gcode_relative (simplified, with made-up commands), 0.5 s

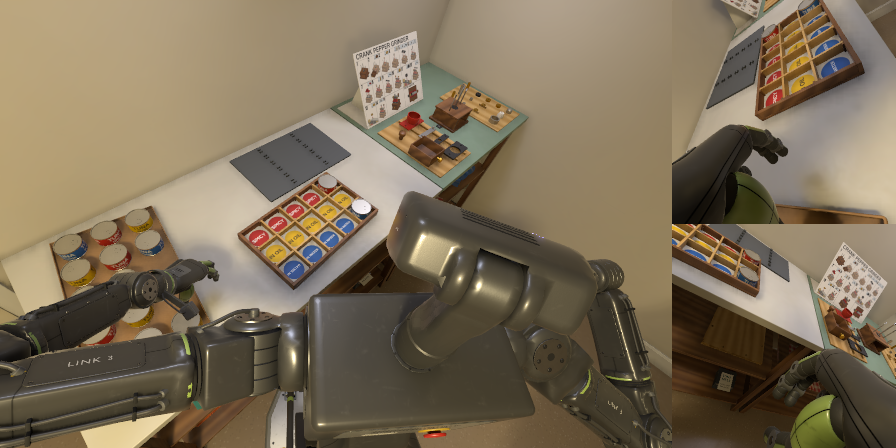R 276 -399 145, 7 5 -100, 92 38 9, 28, tips 15 25 124, 24 68 125, 6 69 125, -10 40 66, -22 39 59. L 258 388 85, -1 1 -100, -89 46 1, 82, tips 15 2 125, 24 -96 125, 6 -95 125, -10 -40 66, -21 -39 60. Base. Camera -90 165 851, 59 -14 -80, -7 -99 12

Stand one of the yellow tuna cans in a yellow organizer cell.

T1 G91 G1 X-1.1 Y0.4 Z0.5 A0.0 B0.0 C0.0 S28.4
T2 G91 G1 X-47.9 Y36.6 Z-11.5 A-0.3 B-0.3 C-2.9 S82.2
